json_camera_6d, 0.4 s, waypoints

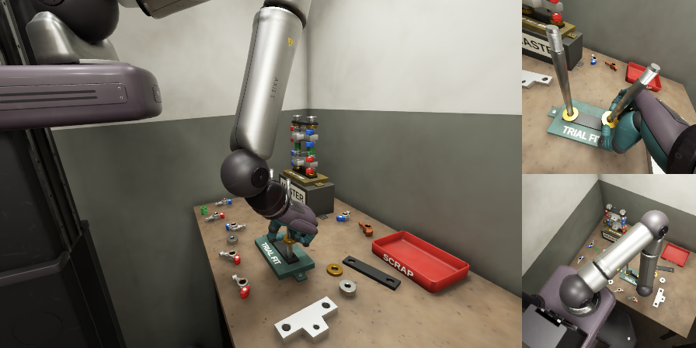R 65 147 532, -8 81 58, 96 -10 26, 17, tips 18 24 107, 17 67 108, 6 45 64, -10 43 57, -22 42 52. Base. Camera 372, -6 -95 -30
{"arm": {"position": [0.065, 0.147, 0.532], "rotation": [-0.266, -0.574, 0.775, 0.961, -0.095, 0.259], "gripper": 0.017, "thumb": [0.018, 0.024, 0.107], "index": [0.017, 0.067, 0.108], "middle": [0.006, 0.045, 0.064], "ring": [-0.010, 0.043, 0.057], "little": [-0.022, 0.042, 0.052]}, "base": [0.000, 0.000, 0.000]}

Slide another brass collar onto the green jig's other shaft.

{"arm": {"position": [0.067, 0.191, 0.547], "rotation": [-0.265, -0.571, 0.777, 0.961, -0.097, 0.257], "gripper": 0.002, "thumb": [0.018, 0.029, 0.104], "index": [0.018, 0.059, 0.105], "middle": [0.006, 0.045, 0.062], "ring": [-0.010, 0.043, 0.056], "little": [-0.022, 0.042, 0.052]}, "base": [0.000, 0.000, 0.000]}
